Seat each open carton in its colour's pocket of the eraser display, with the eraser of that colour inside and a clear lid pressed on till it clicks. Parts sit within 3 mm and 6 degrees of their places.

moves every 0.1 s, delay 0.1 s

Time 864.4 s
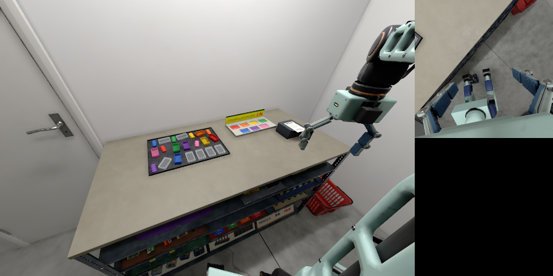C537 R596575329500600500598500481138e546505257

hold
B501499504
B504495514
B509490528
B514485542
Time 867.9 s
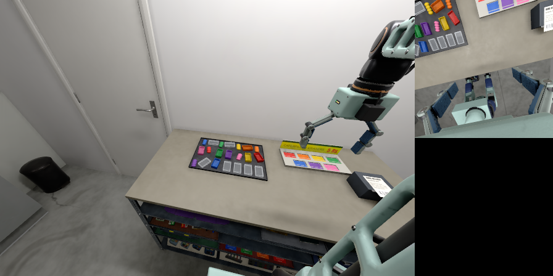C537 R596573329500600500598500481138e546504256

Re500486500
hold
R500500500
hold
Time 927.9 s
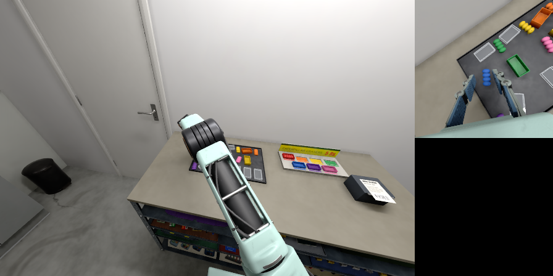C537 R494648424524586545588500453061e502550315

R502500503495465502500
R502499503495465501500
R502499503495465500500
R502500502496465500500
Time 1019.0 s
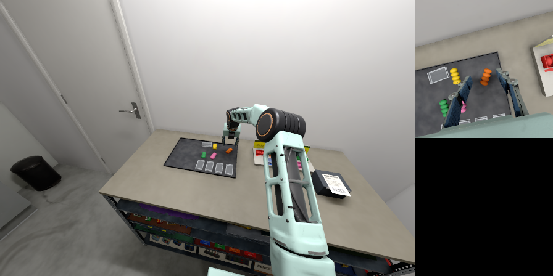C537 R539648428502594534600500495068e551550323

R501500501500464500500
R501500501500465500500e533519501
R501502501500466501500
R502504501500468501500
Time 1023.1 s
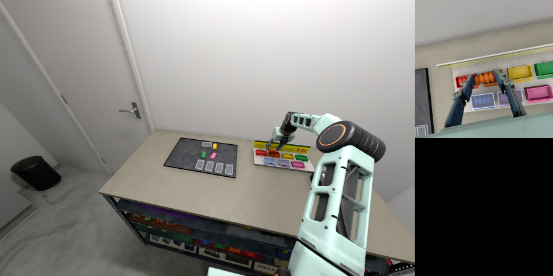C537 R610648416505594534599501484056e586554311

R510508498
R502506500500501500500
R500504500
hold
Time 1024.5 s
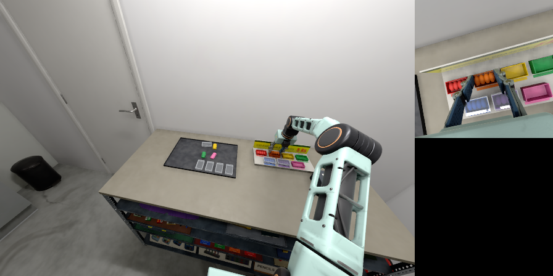C537 R613653415506594533598500481056e586556312

hold
hold
hold
hold
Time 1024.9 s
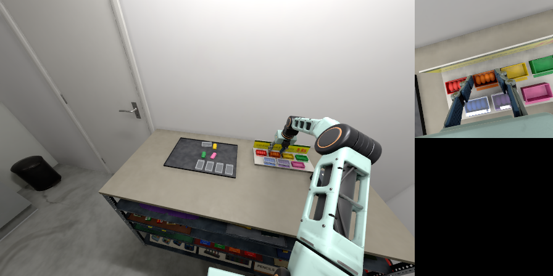C537 R613653415506594533598500481061e586556312

R500498500
R499495500
R497491500
R492489501500500500476
R480489504501499500500
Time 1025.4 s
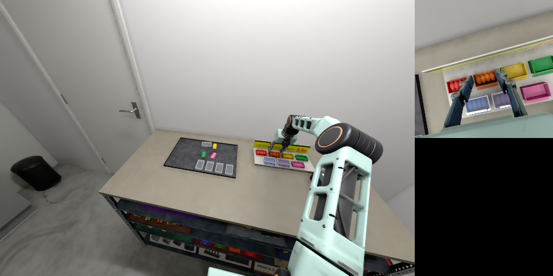C537 R612650415506594533598500481061e585554312

R467490507
R452494509501499499500
R442497511502499499500e474486506
R436499513502498500500e472489507
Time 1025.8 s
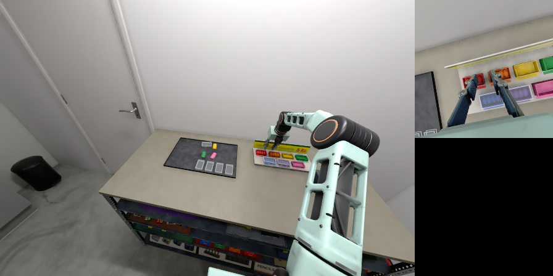C537 R595647419506593535598500482037e576548314

R433499513502498500500e469492510
R433500513502499499500
R431500513502498500500
R433500513502498500500
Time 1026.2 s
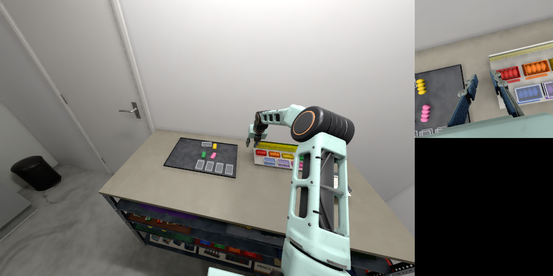C537 R567647424506592538599500484037e562545318

R433500513502498500500
R433501513502498500500
R433502513502499500500
R439504512502499500500
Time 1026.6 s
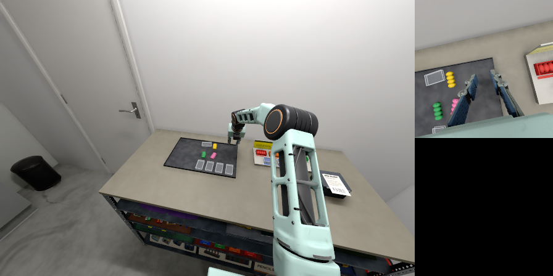C537 R538647430505591541599500487037e545547323

R445507511502498500500
R459509508502499500500
R471510505
R486508503501499500500
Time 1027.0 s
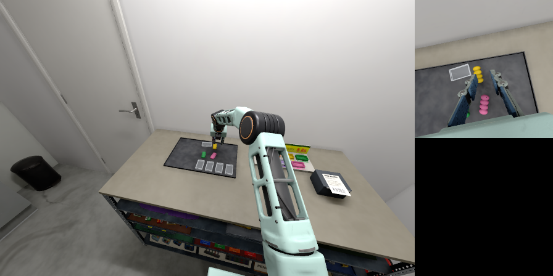C537 R516650434505590543599500488037e534553326

R495505501
R500503500
hold
hold
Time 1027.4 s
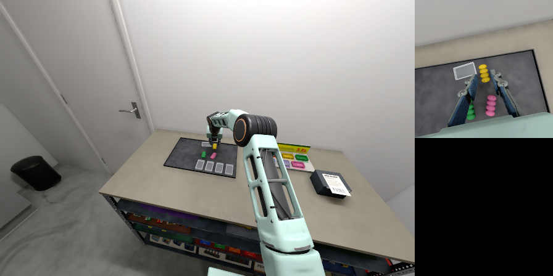C537 R514652435505590544599500489037e533554326

hold
R500507500e503504502
R499514500
R500517500
R500514500
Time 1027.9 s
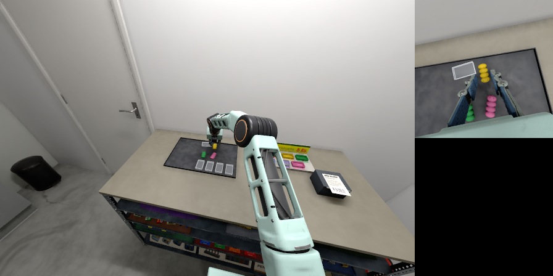C537 R514656435505590544599500489037e533556327

R500509500
R500505500500500500485
hold
hold
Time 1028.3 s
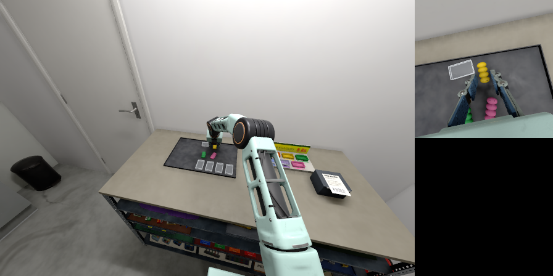C537 R514659435505590544599500489035e533558328

R500500500
hold
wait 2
R500499500
R500497500
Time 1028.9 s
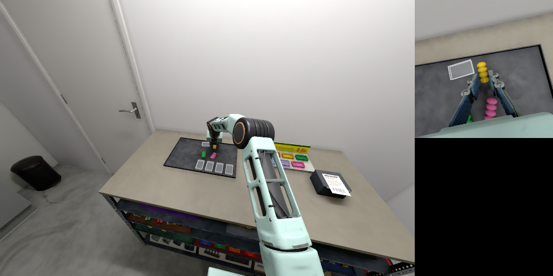C537 R514659435505590544599500489026e533558328

R500493500
R502491500500498500500
R505491498500493500500
R509492497500488500500
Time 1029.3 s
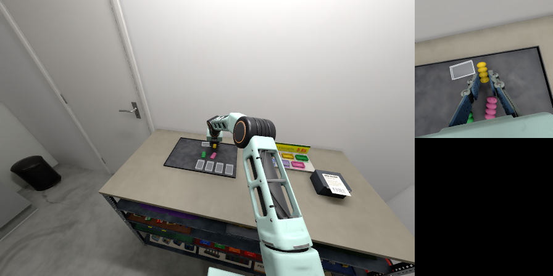C537 R514656434504590544600500492026e535555327

R514493495500480500500
R518496493500473500500
R522499492500468501500
R522500491499467501500
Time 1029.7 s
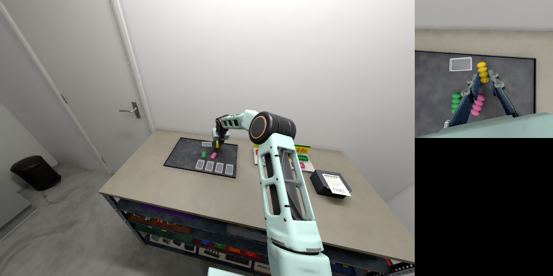C537 R521654432490590543597499524026e553554325

R523501491500467500500
R521502492500469500500
R517504494500475500500
R513507495500482500500
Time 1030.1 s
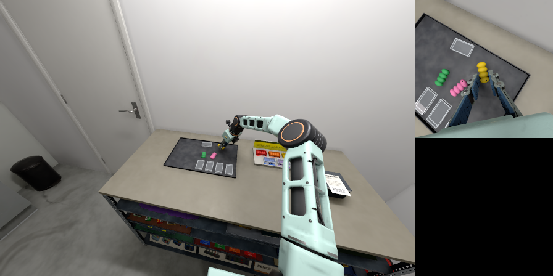C537 R530655428472590533576500565026e571564324

R506508497500490500500
R502507498500495500500
R501505500
R501504500
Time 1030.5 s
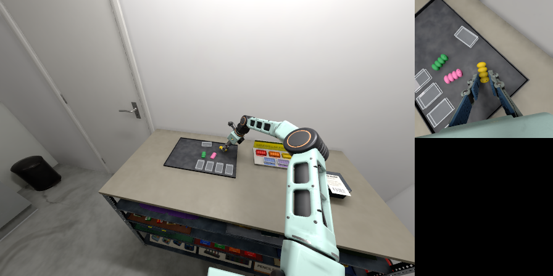C537 R532657427467590529566500575026e573568325

R500505500
R499505500
hold
hold
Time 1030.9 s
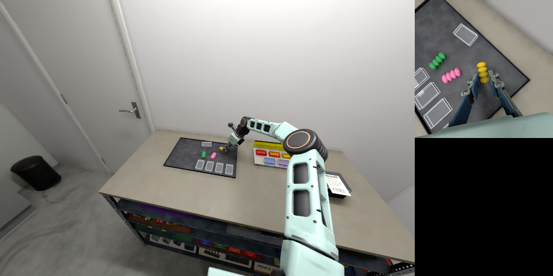C537 R532659427467590529566500575026e573569325

hold
R500500500500500500511
hold
hold
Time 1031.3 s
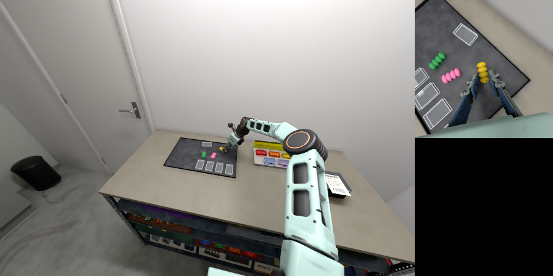C537 R532659427467590529566500575033e573569325

hold
R500498500
R500493500
R500486500e502495497
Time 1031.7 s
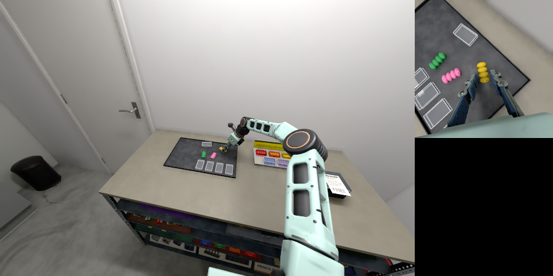C537 R532658427467590529566500575037e573568325

R500480500e502493497
R500478500500502500500
R500480500500504500500
R499486501499509500531
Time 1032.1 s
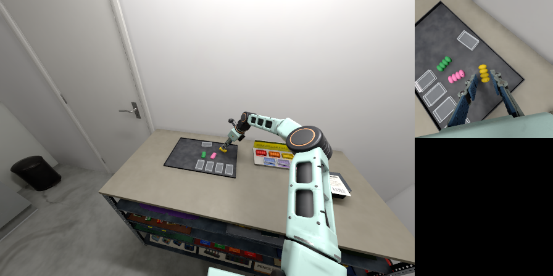C537 R532650427468590530568500573037e574563323

R499493502499516499500
R497498502499523499500
R497499502498530499500
R497500503498533499500
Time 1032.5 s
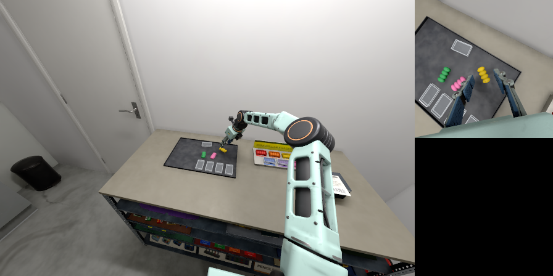C537 R532648428480591537588500547068e566554322

R496500503498535499500
R497500503498535500500
R497500503497536500500
R497500503497536500500
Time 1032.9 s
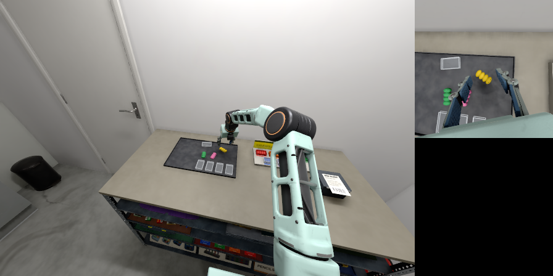C537 R530648429501592539600501497068e548549323

R496501502498535500500
R497503502498533500500e471517509
R497505502498531501500
R498508501498526501500
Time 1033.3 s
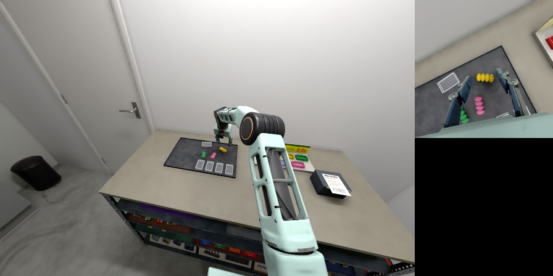C537 R529649430517593531586500450068e535555327

R498508501499519501500
R499507501500511500500
R500505500500505500500
R500503500
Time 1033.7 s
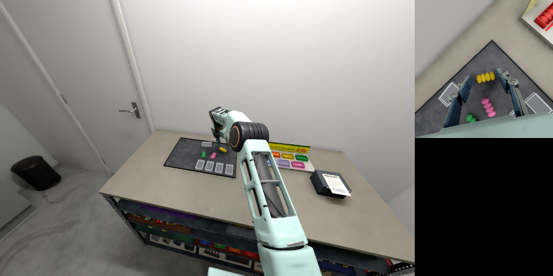C537 R528652431523594526575500434068e530562329

hold
hold
hold
R501507501
R501515501
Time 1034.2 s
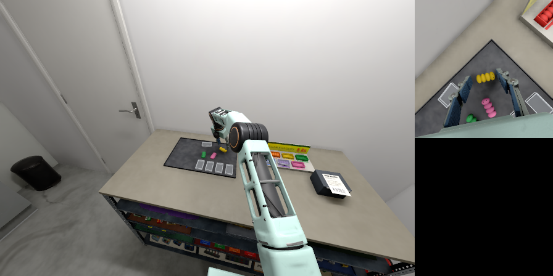C537 R529652431522594526575500434068e530562330

R501518501
R501514500
R500509500
R500506500500500500485
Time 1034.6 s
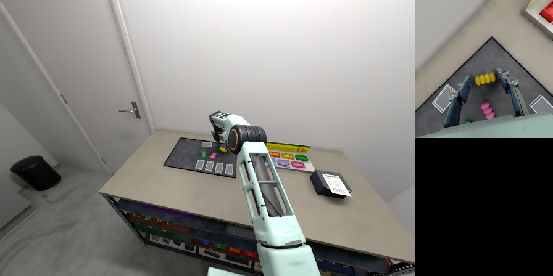C537 R529659431523594526575500434068e530565331

hold
hold
hold
R500499500
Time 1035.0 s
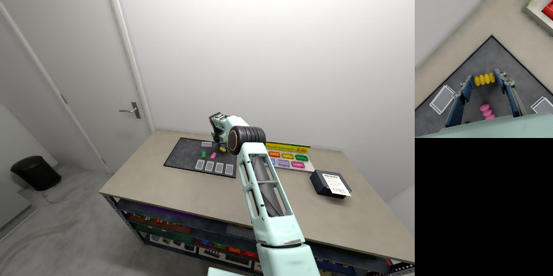C537 R529660431523594526575500434056e530566331

R500496500
R500491500
R501485500
R503481499
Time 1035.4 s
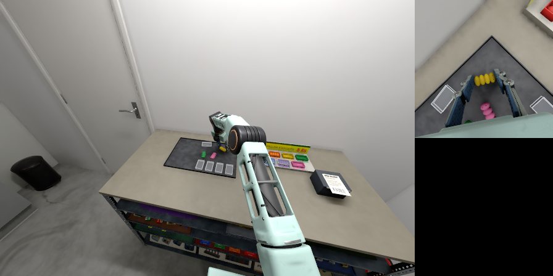C537 R529657431523594526575500434056e530564330

R512479497499499500500
R523479495499497500500
R538484493500494500500
R549489491500493500500
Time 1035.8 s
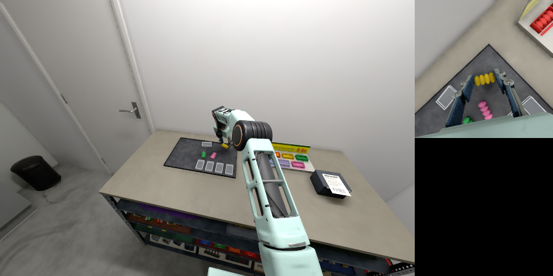C537 R536648430522594526577500436056e537556327

R558494489500492500500
R561498489499491500500
R563500488499491500500
R562500489500491500500
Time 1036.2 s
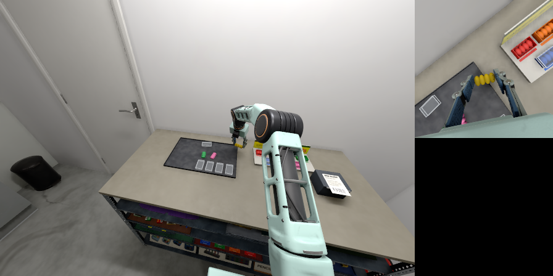C537 R561646425518594529585500447056e553548322

R562500489500491500500e544497486
R562499489500491500500
R563500488500491500500
R562500488500491500500
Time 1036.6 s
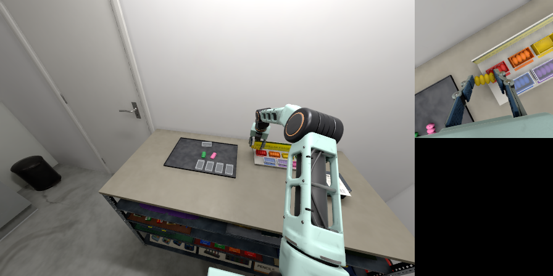C537 R588646420514594531591500459056e571548316

R563500488500491500500
R562500489500491500500
R560501489500491500500
R554503490500492500500
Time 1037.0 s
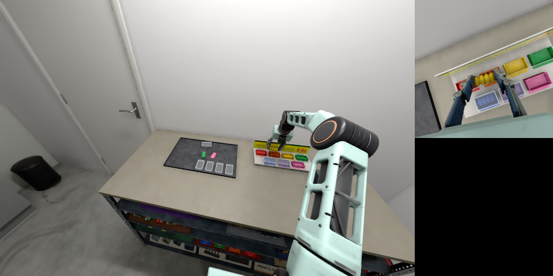C537 R615646415509594532596500471056e587555311

R544506492501494499500
R531507494501496499500
R518507497500497499500
R508507499
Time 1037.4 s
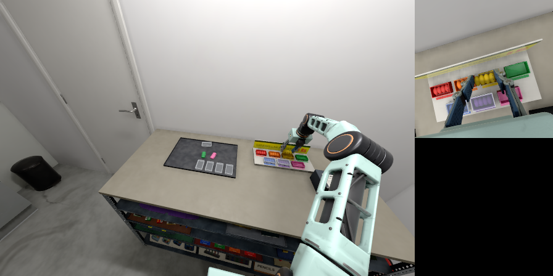C537 R632649412507594534598500480056e594562310

R502507500
R500504500
hold
hold
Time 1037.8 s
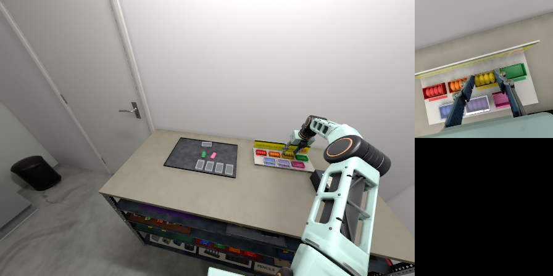C537 R633651411507594533598500481056e594563310

hold
R500502500
R500504500
R500504499
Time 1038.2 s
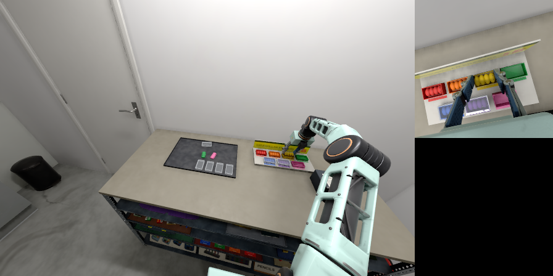C537 R633652411507594533598500481056e594564310

R500503499
hold
R500501500500500501510
R500501500500500501505
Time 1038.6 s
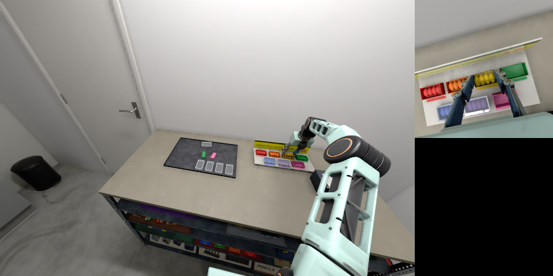C537 R633653411506594533598500481058e595564310

R500501500500500500500
hold
R500499500
R500497500
